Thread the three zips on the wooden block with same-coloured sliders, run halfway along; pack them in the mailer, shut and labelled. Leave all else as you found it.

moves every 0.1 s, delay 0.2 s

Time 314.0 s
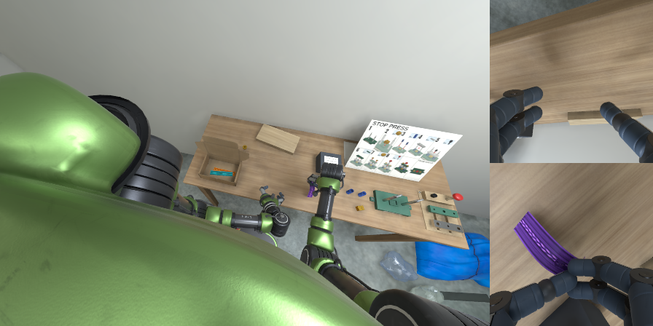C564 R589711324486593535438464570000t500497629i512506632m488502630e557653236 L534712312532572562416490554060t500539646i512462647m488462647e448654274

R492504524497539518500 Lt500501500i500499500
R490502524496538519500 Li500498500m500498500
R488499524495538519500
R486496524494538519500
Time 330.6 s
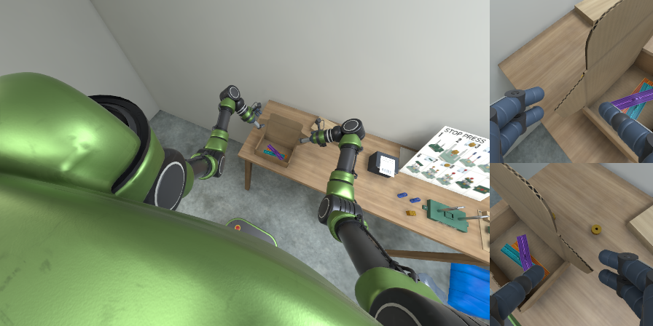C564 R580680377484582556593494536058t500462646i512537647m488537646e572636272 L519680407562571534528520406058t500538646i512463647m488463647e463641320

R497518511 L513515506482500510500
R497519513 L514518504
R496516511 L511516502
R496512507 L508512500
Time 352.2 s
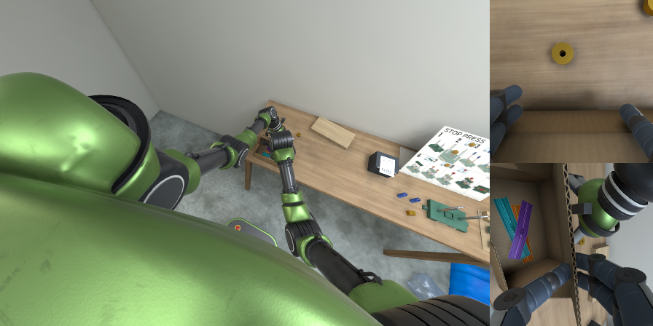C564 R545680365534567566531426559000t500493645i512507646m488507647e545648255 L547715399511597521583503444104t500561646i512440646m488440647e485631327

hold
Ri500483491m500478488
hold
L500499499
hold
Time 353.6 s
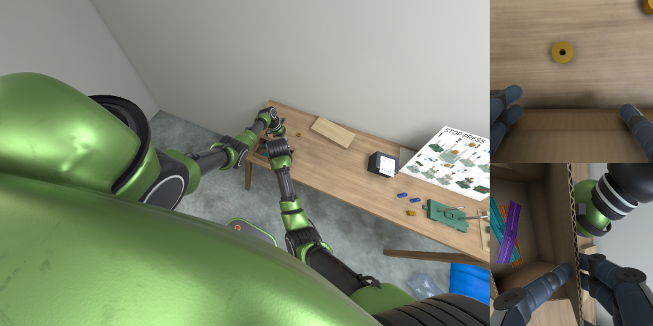C564 R545681364539554575525416548000t500493645i512507646m488507647e545650247 L547715399511597521583503444104t500561646i512440646m488440647e485632326

R498509493522500489500t500518491m500477487
R498509494522500489500
R498510495522500489500
R498511496522500488500
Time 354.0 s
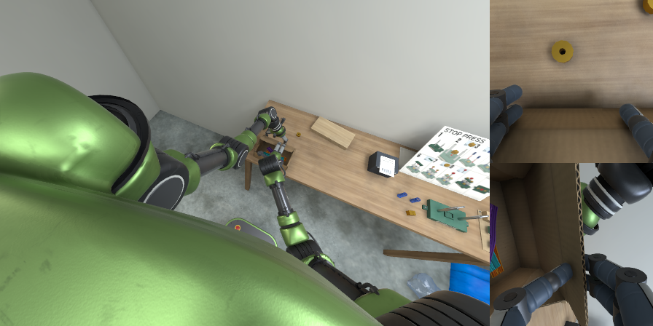C564 R544683363545529585513404525000t500494644i512508646m488507647e546653237 L547715399511597521583503445104t500561646i512440646m488440647e485632326

R499511496522500489500
R499511497521499489500t500516493i500480490m500475486
R499512498520499490500
R500511499517499491500 Lt500500499
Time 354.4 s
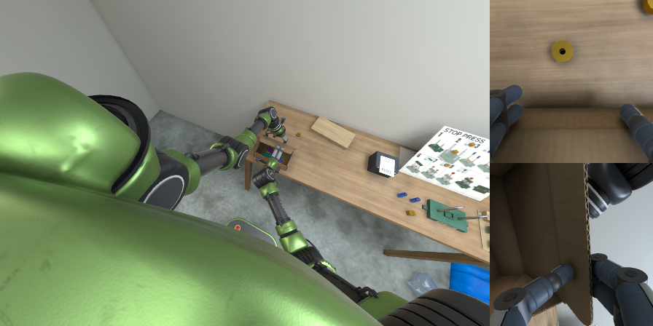C564 R543685362547501588500400501000t500494644i512509647m488509647e547653233 L547715399511597521583503445104t500561646i512440646m488440647e485632326

R500511499513499493500
R500510500508500496500 Lt500500499
R501509501t500514494i500479489m500473485
R501508502502500500500
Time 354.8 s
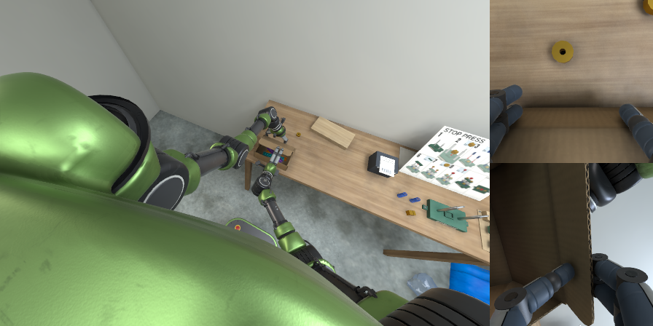C564 R543688361545478586489402481000t500495644i512510647m488509647e546653234 L547715400511597521583503445103t500561645i512440646m488440647e485632327

R502508503 Lt500501500
R503508503
R503507504
Lt500502500
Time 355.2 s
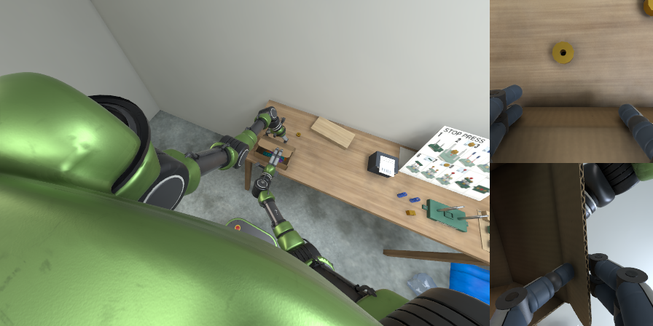C564 R543690361545474586488404477000t500495644i512509647m488509647e545653236 L547715400511597522584503445103t500560645i512440646m488440647e486631327

hold
hold
Lt500502500
hold
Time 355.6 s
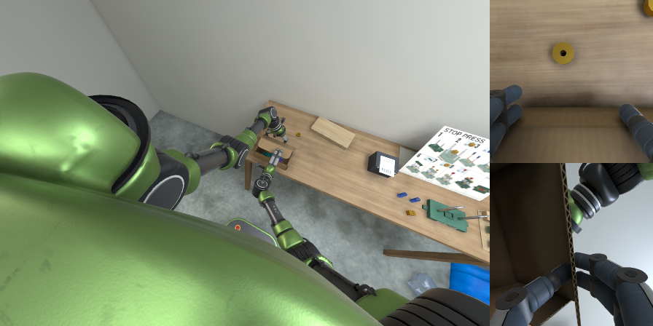C564 R543691362545474586488404476000t500494645i512508646m488508647e545653237 L547715400511597522584503445103t500560645i512440646m488440647e485631327

Lm500501500
R502502502502501499500
R503504503506502497500
R503506505510503495500
R504507506512502494500
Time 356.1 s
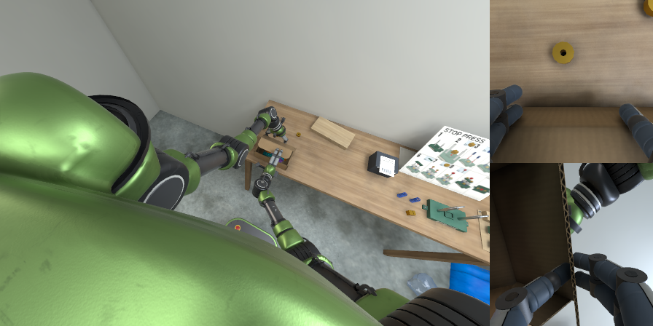C564 R543691362545473585488404476000t500494645i512508646m488508647e545653237 L547715400511597521584503445104t500561646i512440646m488440647e485631327

R504507506512501494500
R504506506510500495500
R503504504507500496500
hold
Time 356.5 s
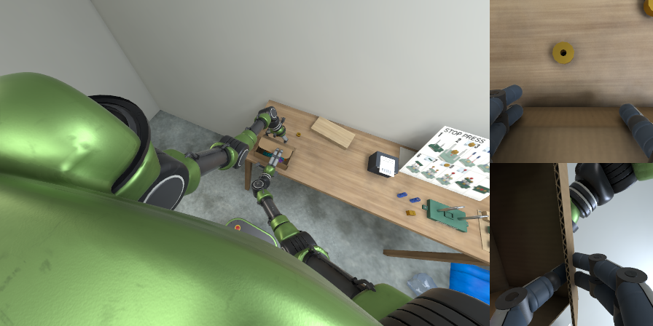C564 R544693363544460580480409465000t500493646i512508646m488507646e541650246 L547715400511597521584503445104t500561646i512440646m488440647e485631327

Rt500517491i500482491
hold
Lm500500499
R502500501500500501500 Lt500502499
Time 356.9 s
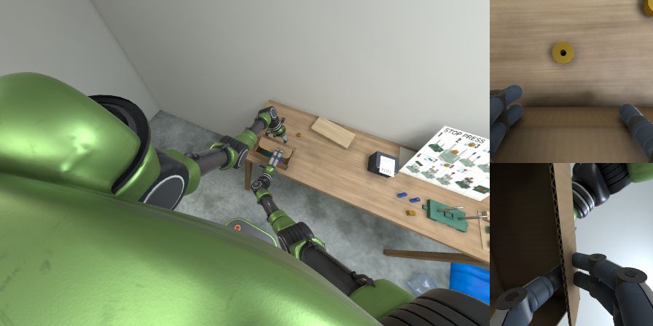C564 R544694363542453577477412459000t500493646i512507646m488507646e539648252 L547715400511597521584503445104t500561646i512440646m488440647e485631326

hold
Lm500499500
hold
R502501501499500501500t500513494i500487494m500481490
R502502501494500504500t500505498i500495498m500493497
R502504501488500507500t500499500i500501500m500501500
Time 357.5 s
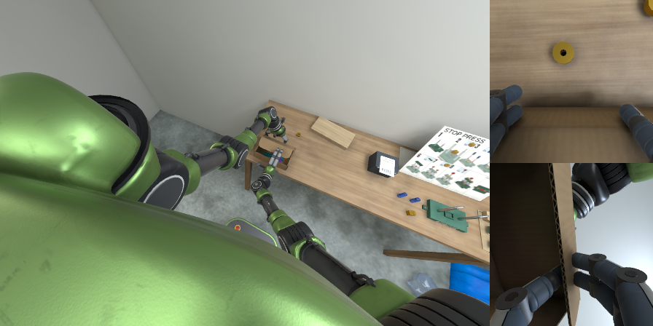C564 R544694364542453577477412459000t500493646i512507646m488507646e539648252 L547715400511597521584503445104t500561645i512440646m488440646e485631326

R502503500483500510500t500498500i500502500m500502500
R502503500480500511500t500497500i500502500m500502500 Lm500500501
R501501500479500512500t500496499i500502499m500501499
R501501500479500512500t500487499i500510499m500508498
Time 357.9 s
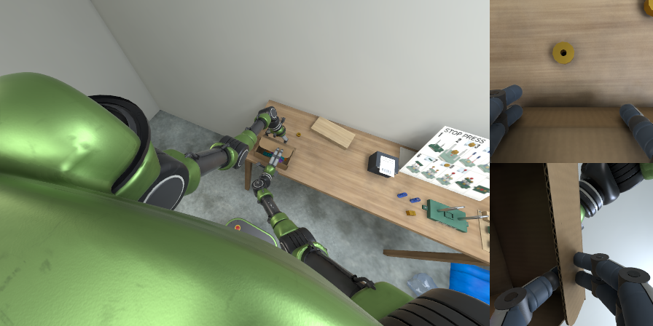C564 R545695364545464581482407468003t500491646i512511646m488511647e542650246 L547715399511597521584503445104t500561645i512440646m488440646e485632326

R500502500479500512500t500482500i500518499m500516498
R500502499478500512500i500518499m500516498
R500502499478500512500t500491500i500515499m500512498 Lt500501500
R499501498478500512500i500509499
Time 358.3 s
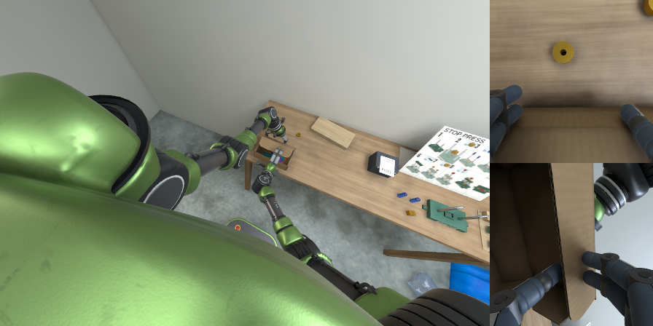C564 R545696364548490587495401491025t500481645i512523646m488522647e545652238 L547715400511597521584503445104t500562645i512440646m488440647e485632326

R498502497480499512500i500504500m500500499
R498502497483499511500i500500501m500495500
R499502498488500507500i500496501m500492500 Lt500501500
R500502500493500504500i500494501m500489500
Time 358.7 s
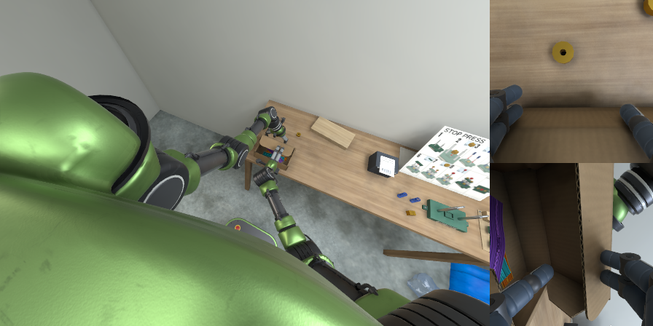C564 R544697363548517586508401515049t500472646i512539645m488538645e546653237 L547715399511597521584503445104t500562645i512440646m488440647e485632326

Ri500492501m500486500
Ri500490500m500485499
Ri500489500m500484499
Ri500490500m500484499 Lt500501500
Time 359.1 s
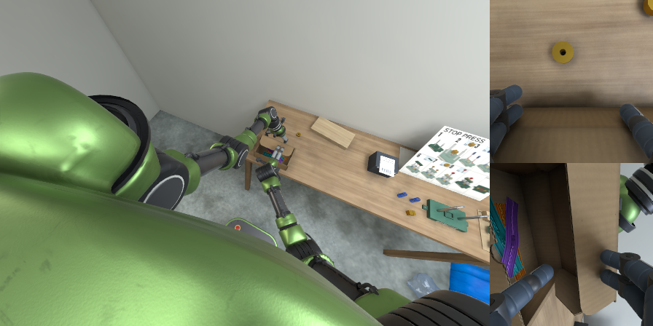C564 R544698363546528584514404524049t500472646i512538646m488537646e546652238 L547715400511597521584503445104t500561646i512440646m488440647e485632327

Ri500491500m500484499
Ri500492499m500486498
hold
hold
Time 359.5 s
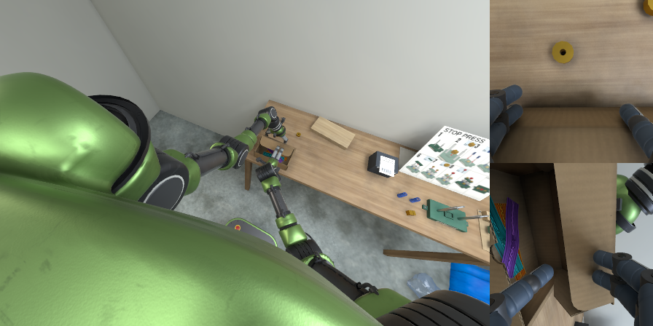C564 R544698363546528584514404524040t500472646i512530647m488528646e546652239 L547715400511597521584503445104t500561646i512440646m488440647e485632327

Rm500496500
Ri500498500m500499500
R500503498m500500501
R499507496498500501500i500500501m500502501
R498509495496500502500i500501501m500503501
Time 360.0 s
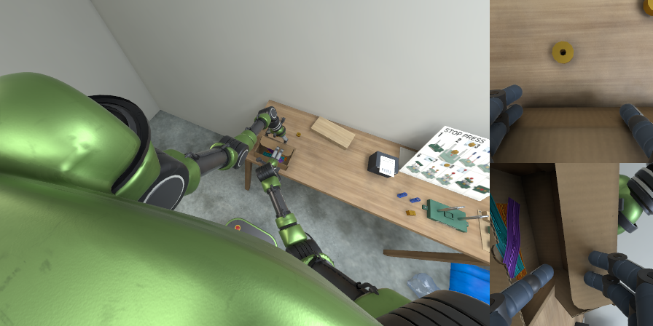C564 R544698363546529584514404525034t500472646i512526646m488520645e546652239 L547715399511597521584503445104t500562646i512440646m488440647e485632326

R498508494494500503500m500502500
R498507494492500504500i500501500m500502500 Lt500500499
R498505494492501505500m500503500
R498505495491501505500
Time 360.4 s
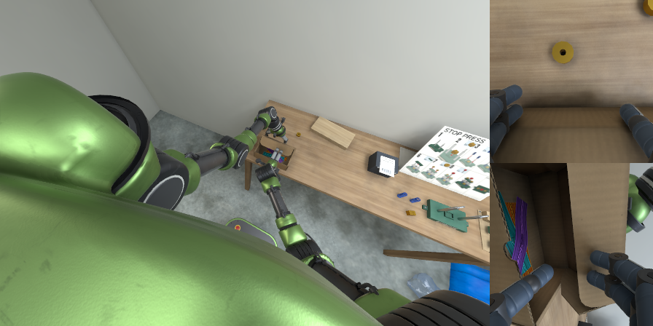C564 R543700361545532583515405528037t500472646i512529647m488524646e546652238 L547715399511597521583503445104t500562646i512440646m488440647e485632326

R498504495491500505500m500502500
R498503496491500505500
R498503496492500505500i500497499 Lt500501500
R498502497494500504500
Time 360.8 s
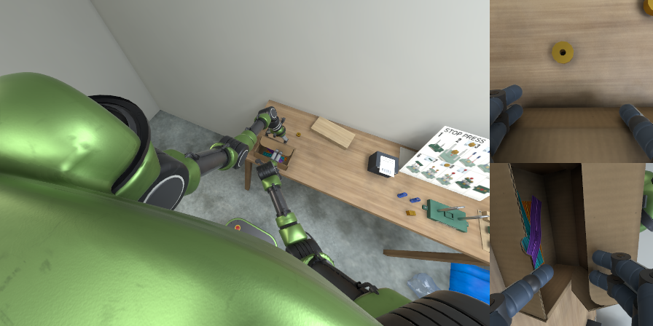C564 R542702359544542580520409537039t500472646i512530647m488526646e545652239 L547715399511597521583503445104t500561645i512440646m488440647e485632326

R499502498496500502500i500497499
hold
Ri500498500 Lt500500501
Ri500498501
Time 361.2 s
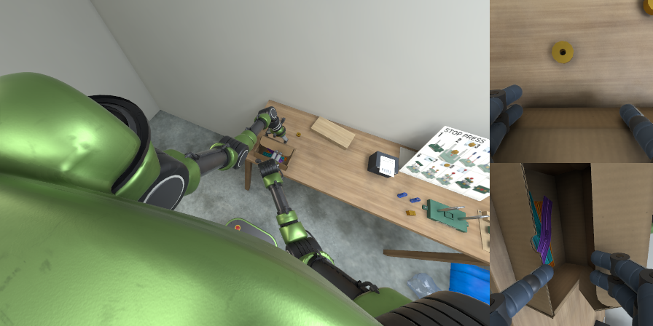C564 R541703358541549576524413543039t500472646i512529646m488527646e545652240 L547715399511597521583503445104t500561645i512440646m488440647e485632326

hold
hold
hold
hold
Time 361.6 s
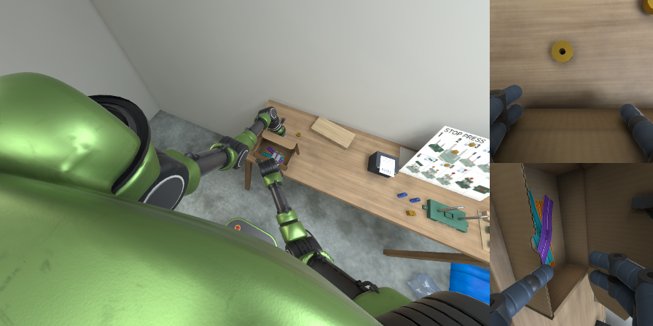C564 R541704358542550576524413544038t500472646i512527646m488527646e545652241 L547715399511597521583503445104t500562646i512440646m488440647e485632326

R503494496502503504500t500496500i500504500m500504500 L503498504501501500500t500495500i500507501m500505500
R506489492504506509500 L507497509501502499500t500489499i500513500m500511499
R515485489506509515500i500504500 L509492513503502498500
R523483488507511520500 L507486514504502497500t500489500i500511500m500511500
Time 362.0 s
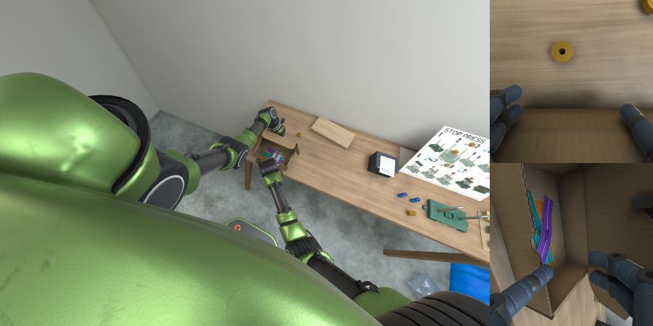C564 R541703358542550576525413543039t500471646i512527647m488527646e546652240 L547715399511597521583503444103t500561646i512441646m488440647e485631326

R533478486508513525500 L493475520502502496500t500487500i500512500m500512500
R538471484509515529500 L478465526499503495500t500487500i500512500m500513500
R540466486509516533500 L464458530496503494500t500488500i500512500m500512500
R538465490509517535500 L457457528495504494500i500501500m500507500
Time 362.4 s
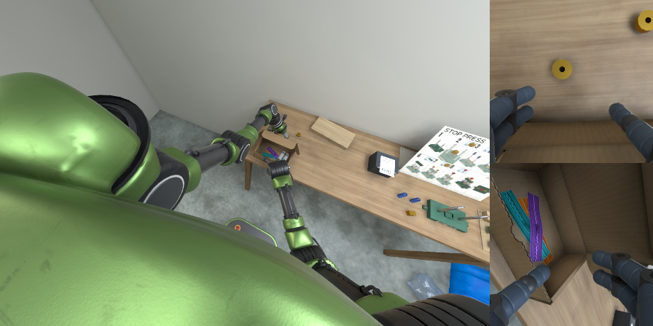C564 R548698355540553575548419533045t500468646i512531647m488531646e549653233 L549711404514596524582502442076t500547645i512456647m488454647e486628330

R535469499508517536500 L453458525495503494500t500493500i500505500m500505500
R530476507507516535500 L450459522496504494500t500497500
R524485514505515533500 L448460519497504494500t500495499i500505499m500504499
R519493517504513529500 L446461516498504494500t500486497i500512498m500512498
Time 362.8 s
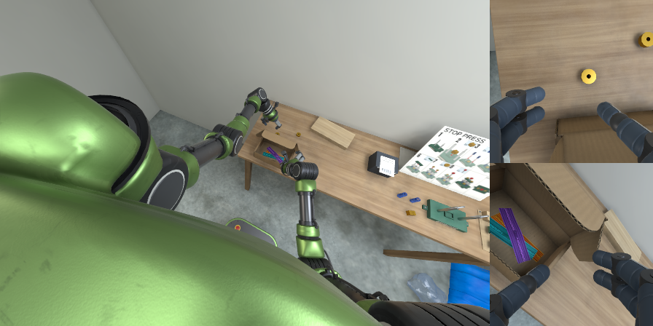C564 R561688351531560573580442513045t500468646i512531647m488531646e552654227 L536697414522596518579493439054t500536645i512464647m488465647e479626336

R514498517503511526500 L444463511498504494500t500497500i500502500m500502500
R511501515502509522500 L443464505499504493500t500490498i500508499m500508499
R507501510501506515500 L442468494502506492500t500506502i500496501m500497501
L446474481506507490500
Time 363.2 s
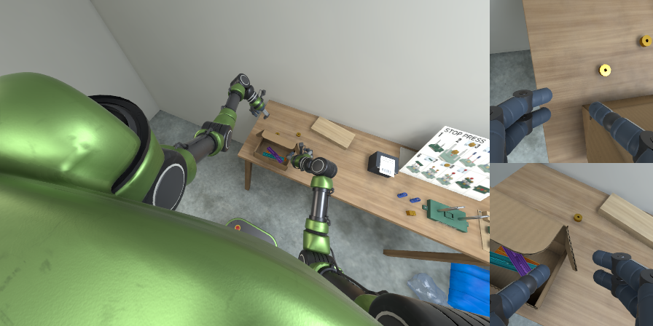C564 R568684356520566572597474497045t500468646i512531647m488531646e554654232 L519685420530594514576486436036t500526644i512473645m488472645e469625339

L462486463511509489500m500496501
L483498447516509489500
L505508439520509490500
L521515438523507492500
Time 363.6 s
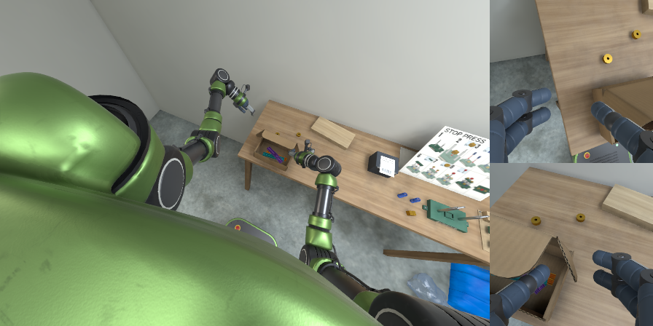C564 R569685359515568572599487492045t500468646i512531647m488531646e555653234 L501675416541590517569482430043t500531646i512470646m488470646e459633332

L531518445524505495500
L533520454523504497500
L528518468521502498500
L521516482518501500500
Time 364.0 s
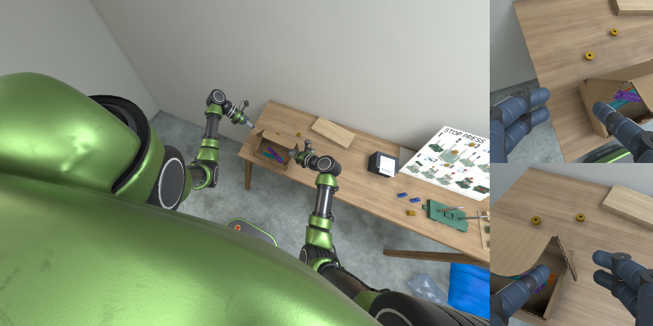C564 R569685359515568572599487491045t500468646i512531647m488531646e556653235 L505679398551579534561494421045t500531646i512469646m488469646e458648307

L512510492512500500500
L506505497
hold
hold
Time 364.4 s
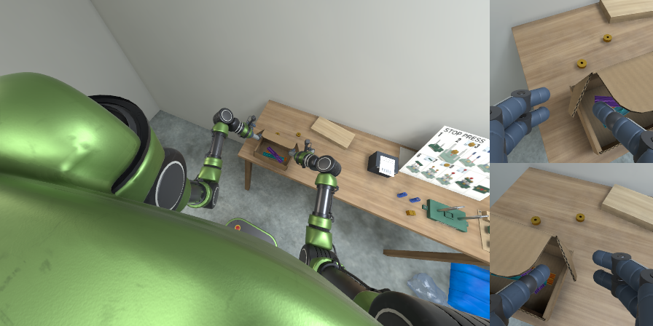C564 R569685360515568572599487492045t500468646i512531647m488531646e555653235 L513685390553569549560511421045t500532646i512469646m488469646e458652292

hold
R497509496507500497500 L500508493507499496500
R495518495512499494500 L501517490512498493500
R497523501512499494500 L505522494512498493500
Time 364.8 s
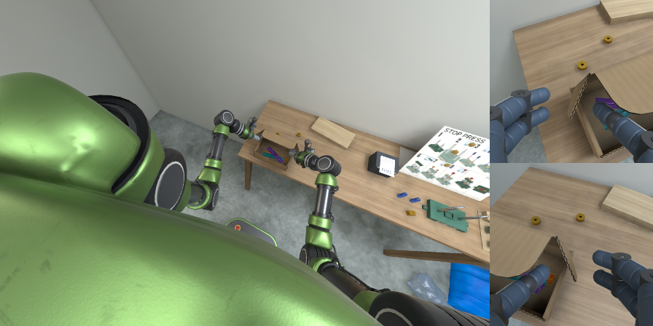C564 R569685360515568572599487492045t500468646i512531647m488531646e555653235 L514685390553568550560512421045t500532646i512469646m488469646e458653291

R501520510508500496500 L510520504
R504517518 L514518512
R505516520 L514516515501500500500
R503511514 L510511511
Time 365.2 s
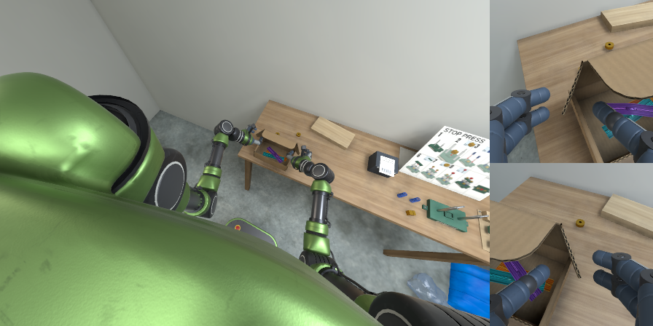C564 R569691361518558579598482490045t500468646i512531647m488531646e554654232 L515691390556558559562517424045t500532646i512469646m488469646e457654286

hold
R499500500
hold
hold
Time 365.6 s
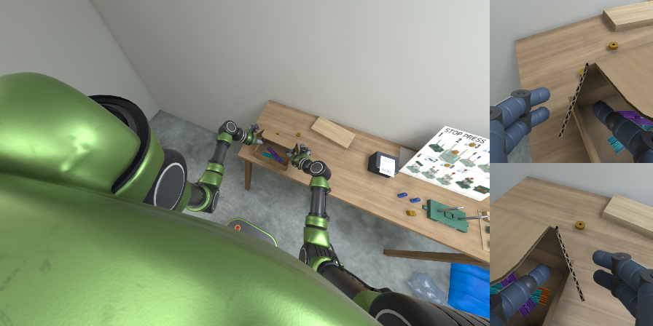C564 R570695365519558580598482490045t500468646i512531647m488531646e555653235 L519695393556558559562517424045t500532646i512469646m488469646e458653289

hold
hold
hold
R501500500 L500500500
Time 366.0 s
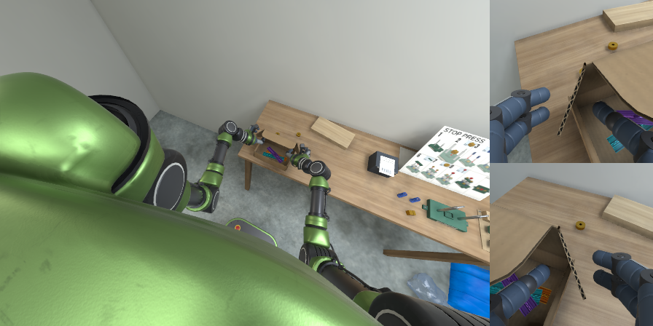C564 R570695366519557580598482490045t500468646i512531647m488531646e555653236 L519695393556558559562518424045t500532646i512469646m488469646e458653290

hold
hold
hold
Rt500505500i500495500m500495500 Lt500494500i500505500m500505500
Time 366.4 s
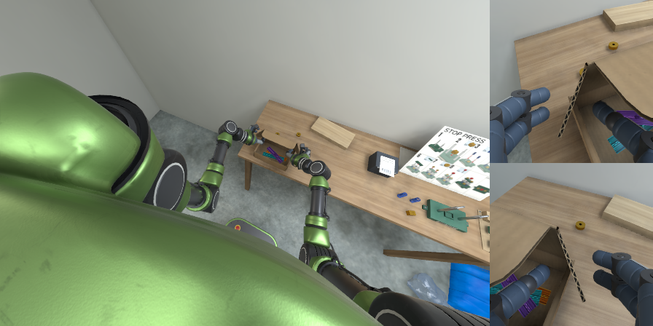C564 R570695366519558580598482490045t500468646i512531647m488531646e555653236 L519695393556558559562518424045t500532646i512469646m488469646e458653290

hold
Rt500505500i500495500
Rt500505500i500495500m500495500 Lt500494500i500505500m500505500
Rt500505500i500495500m500495500 L500499499t500494500i500505500m500505500
